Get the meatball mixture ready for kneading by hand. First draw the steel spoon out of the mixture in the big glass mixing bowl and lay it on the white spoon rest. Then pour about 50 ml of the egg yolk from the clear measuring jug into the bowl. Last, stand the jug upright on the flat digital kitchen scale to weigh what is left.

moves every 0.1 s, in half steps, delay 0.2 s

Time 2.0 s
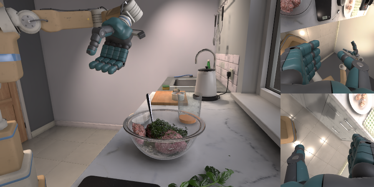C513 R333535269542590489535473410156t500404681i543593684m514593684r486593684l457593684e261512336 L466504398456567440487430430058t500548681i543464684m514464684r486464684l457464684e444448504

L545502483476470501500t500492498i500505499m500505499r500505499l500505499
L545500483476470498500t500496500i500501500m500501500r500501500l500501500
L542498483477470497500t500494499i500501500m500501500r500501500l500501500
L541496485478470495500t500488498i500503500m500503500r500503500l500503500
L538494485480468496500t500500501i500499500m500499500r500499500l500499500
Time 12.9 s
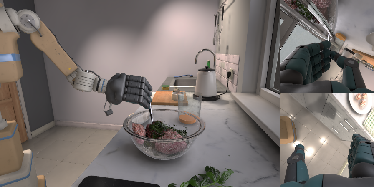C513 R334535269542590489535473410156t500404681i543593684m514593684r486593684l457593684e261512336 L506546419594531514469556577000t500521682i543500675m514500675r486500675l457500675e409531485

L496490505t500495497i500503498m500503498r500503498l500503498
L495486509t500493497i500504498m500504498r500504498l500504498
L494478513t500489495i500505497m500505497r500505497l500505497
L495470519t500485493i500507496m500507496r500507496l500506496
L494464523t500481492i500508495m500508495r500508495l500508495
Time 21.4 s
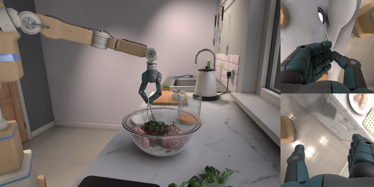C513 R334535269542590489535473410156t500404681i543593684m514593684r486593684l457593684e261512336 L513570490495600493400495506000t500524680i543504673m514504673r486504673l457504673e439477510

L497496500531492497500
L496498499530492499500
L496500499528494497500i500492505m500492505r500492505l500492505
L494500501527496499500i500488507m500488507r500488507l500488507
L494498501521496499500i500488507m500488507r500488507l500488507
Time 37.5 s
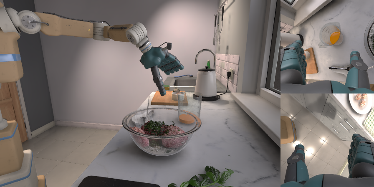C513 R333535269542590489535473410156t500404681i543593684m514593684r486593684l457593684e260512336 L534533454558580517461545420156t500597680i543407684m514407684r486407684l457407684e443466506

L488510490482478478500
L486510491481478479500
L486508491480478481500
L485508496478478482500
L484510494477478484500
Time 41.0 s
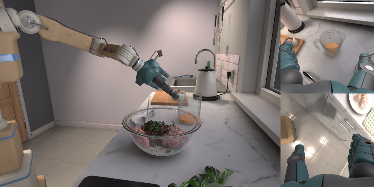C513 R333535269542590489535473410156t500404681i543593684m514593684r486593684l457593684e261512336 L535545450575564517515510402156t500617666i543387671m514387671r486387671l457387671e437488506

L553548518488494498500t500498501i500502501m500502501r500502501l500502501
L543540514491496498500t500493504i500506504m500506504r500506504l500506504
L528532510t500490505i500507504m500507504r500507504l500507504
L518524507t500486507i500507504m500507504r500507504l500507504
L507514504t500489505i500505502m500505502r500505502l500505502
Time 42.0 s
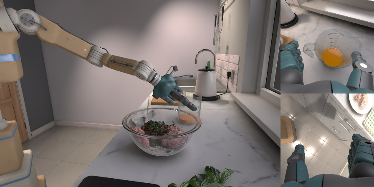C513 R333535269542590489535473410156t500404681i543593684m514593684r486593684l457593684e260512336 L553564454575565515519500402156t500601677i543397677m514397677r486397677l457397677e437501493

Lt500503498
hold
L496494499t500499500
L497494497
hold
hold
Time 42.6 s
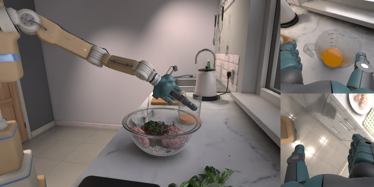C513 R334535269542590489535473410156t500404681i543593684m514593684r486593684l457593684e260512336 L553563454575564515520500402156t500611672i543393675m514393675r486393675l457393675e437501493

hold
L496500502t500498501i500503502m500503502r500503502l500503502
L495502503t500493505i500508505m500508505r500508505l500508505
L496504502t500498502i500501500m500501500r500501500l500501500
L496502502t500496502i500501500m500501500r500501500l500501500
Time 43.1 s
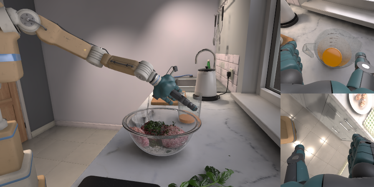C513 R334535269542590489535473410156t500404681i543593684m514593684r486593684l457593684e260512336 L553564454575565515520500402156t500609672i543394676m514394676r486394676l457394676e437501492

L496500502t500500501i500500501m500500501r500500501l500500501
Lt500495503i500503502m500503502r500503502l500503502
Li500504503m500504503r500504503l500504503
Lt500493504i500505503m500505503r500505503l500505503
hold
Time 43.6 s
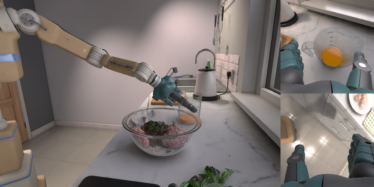C513 R334535269542590489535473410156t500404681i543593684m514593684r486593684l457593684e260512336 L552566454575564515520500402156t500606675i543398678m514398678r486398678l457398678e436502491

Lt500495503i500504503m500504503r500504503l500504503
Lt500495503i500504503m500504503r500504503l500504503
Lt500495503i500504503m500504503r500504503l500504503
Lt500499500i500506502m500506502r500506502l500506502
Li500508501m500508501r500508501l500508501
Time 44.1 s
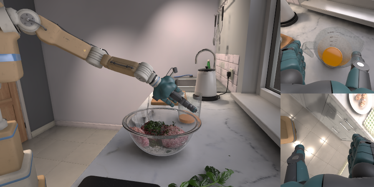C513 R333535269542590489535473410156t500404681i543593684m514593684r486593684l457593684e260512336 L552565454575564515520500402156t500599679i543404682m514404682r486404682l457404682e436502492

Li500506500m500506500r500506500l500506500
Li500504500m500504500r500504500l500504500
Lt500501500i500504500m500504500r500504500l500504500
Li500505500m500505500r500505500l500505500
Li500499500
Lt500501499i500498500m500498500r500504500l500504500
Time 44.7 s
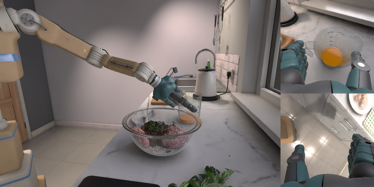C513 R334535269542590489535473410156t500404681i543593684m514593684r486593684l457593684e260512336 L552565454575564515520500402156t500599679i543413684m514413684r486413684l457413684e436502492

Lr500505500l500505500
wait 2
Lt500502499
Lt500503499
Lt500503498
Lt500498501i500502500m500502500r500502500l500502500
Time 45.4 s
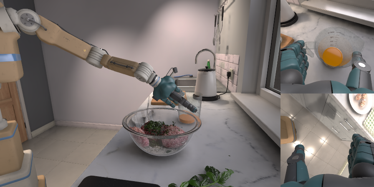C513 R334535269542590489535473410156t500404681i543593684m514593684r486593684l457593684e260512336 L552565454575564515520500402156t500602677i543415684m514415684r486415684l457415684e436502492

Lt500488506i500506502m500506502r500506502l500506502
Lt500479508i500509502m500509502r500509502l500509502
Lt500478509i500510503m500510503r500510503l500510503
Lt500475509i500514501m500514501r500513501l500513501
Li500515502m500515502
hold
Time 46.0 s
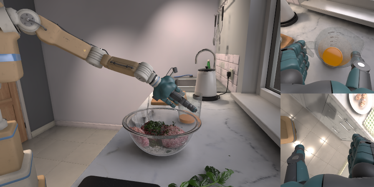C513 R333535269542590489535473410156t500404681i543593684m514593684r486593684l457593684e260512336 L552565454575564515520500402154t500597679i543417684m514417684r486417684l457417684e436502492

hold
L494488501
L492482501
L490470502503500500500
L487456500504502501500
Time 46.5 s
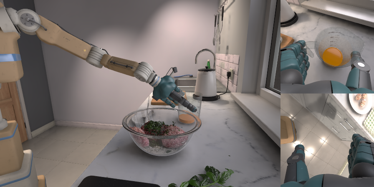C513 R334535269542590489535473410156t500404681i543593684m514593684r486593684l457593684e261512336 L552565454575565515520500402153t500597679i543418683m514418683r486418683l457418683e436502492

L486444491507504501500
L486436483514504501500t500478508r500512502l500512502
L480432471523504503500
L476430460527504504500
L467432452532504505500
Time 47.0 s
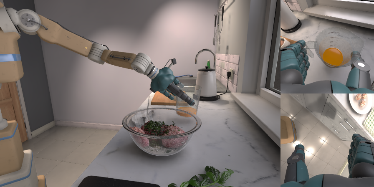C513 R333535269542590489535473410156t500404681i543593684m514593684r486593684l457593684e260512336 L549553452575564519517509402153t500597679i543418683m514418683r486418683l457418683e438497495

L458432447535504505500
L449432445536504504500
L445432444536504504500
L443432443533502504500
L443436443533502504500
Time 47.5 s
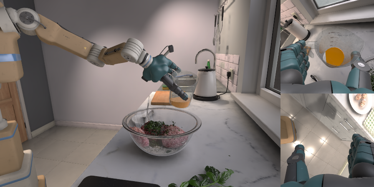C513 R334535269542590489535473410156t500404681i543593684m514593684r486593684l457593684e260512336 L539535438573558536512541409153t500597679i543419683m514418683r486419683l457419683e441499483

L445444447533502504500
L450454451533502504500
L453466456533502504500t500479508
L455480463532500503500
L459492469530500501500
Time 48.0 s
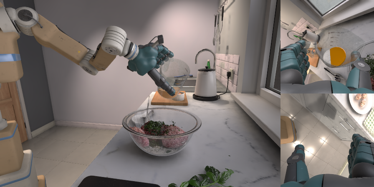C513 R334535269542590489535473410156t500404681i543593684m514593684r486593684l457593684e260512336 L525521423572547551508568427153t500598679i543419683m514419683r486419683l457419683e438507463

L462498471527500502500
L462502471527500502500
L463500472527502502500
L466500475524502502500
L472498480520500501500
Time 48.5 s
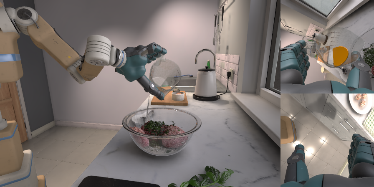C513 R334535269542590489535473410156t500404681i543593684m514593684r486593684l457593684e260512336 L515520414571532562505586449153t500598679i543419683m514419683r486419684l457419684e429516446

L479498488514500501500
L487498494508500499500
L493496499
L494496501500500500500
L496494502
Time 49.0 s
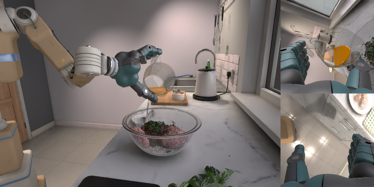C513 R334535269542590489535473410156t500404681i543593684m514593684r486593684l457593684e261512336 L510521410572523566504593463153t500598679i543419683m514419683r486419684l457419684e423519439

Lt500480508
hold
hold
L497496503
L496496505
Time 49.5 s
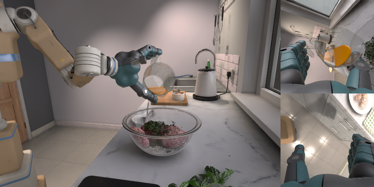C513 R334535269542590489535473410156t500404681i543593684m514593684r486593684l457593684e261512336 L509521410572524566504593462153t500599679i543420684m514419684r486420684l457420684e423519439

hold
hold
L496494502501500498500
hold
hold
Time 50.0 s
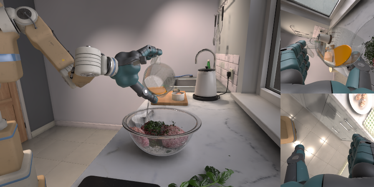C513 R334535269542590489535473410156t500404681i543593684m514593684r486593684l457593684e260512336 L509521410572524566504593462153t500599678i543420684m514420684r486420684l457420684e423519440

hold
hold
hold
hold
hold
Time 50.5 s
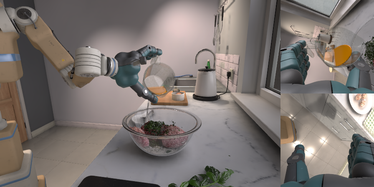C513 R334535269542590489535473410156t500404681i543593684m514593684r486593684l457593684e260512336 L509521410572523566504593463153t500599678i543420684m514420684r486420684l457420684e423520439

hold
hold
L497498497506500499500
L498502493513500500500
L499508489518500500500t500480508
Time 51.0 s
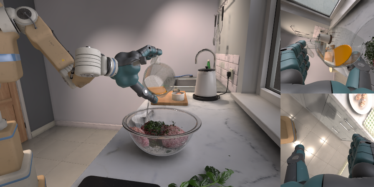C513 R334535269542590489535473410156t500404681i543593684m514593684r486593684l457593684e260512336 L510521410572523566504593463153t500599678i543420684m514420684r486420684l457420684e423520439

L500512484523502501500
L498514483524502502500
L499512486524500499500
L498508490518502500500
L498502493513502500500
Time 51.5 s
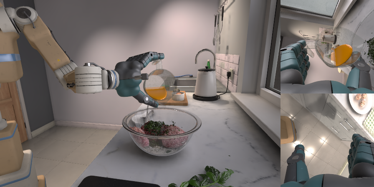C513 R334535269542590489535473410156t500404681i543593684m514593684r486593684l457593684e261512336 L510525406572510569503598483153t500599678i543420684m514420684r486420684l457420684e419520433

L497500497507500501500
hold
hold
L497494503500502500500
hold
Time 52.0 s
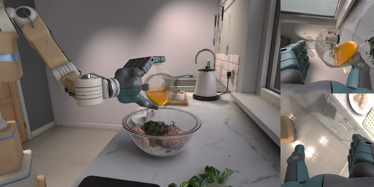C513 R333535269542590489535473410156t500404681i543593684m514593684r486593684l457593684e260512336 L510527404572504569503600491153t500599678i543420684m514420684r486420684l457420684e418519429

L495494503
hold
L496494502
hold
Lt500481508i500513503m500513503
